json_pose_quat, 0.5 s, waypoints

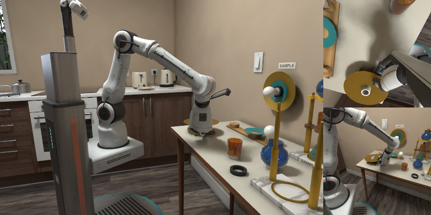R 420 -322 66, 68 61 -41, -30 -27 -91, 0, tips 21 56 176, 33 76 178, 10 76 178, -14 60 80, -31 59 73. Base. Camera -427 -929 366, 66 73 -19, 74 -68 -3
{"arm": {"position": [0.420, -0.322, 0.066], "rotation": [0.497, -0.767, 0.341, -0.221], "gripper": 0.000, "thumb": [0.021, 0.056, 0.176], "index": [0.033, 0.076, 0.178], "middle": [0.010, 0.076, 0.178], "ring": [-0.014, 0.060, 0.080], "little": [-0.031, 0.059, 0.073]}, "base": [0.000, 0.000, 0.000]}

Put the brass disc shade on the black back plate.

{"arm": {"position": [0.403, -0.338, 0.072], "rotation": [0.486, -0.774, 0.346, -0.214], "gripper": 0.020, "thumb": [0.021, 0.045, 0.176], "index": [0.033, 0.089, 0.177], "middle": [0.009, 0.090, 0.177], "ring": [-0.014, 0.058, 0.085], "little": [-0.030, 0.057, 0.077]}}
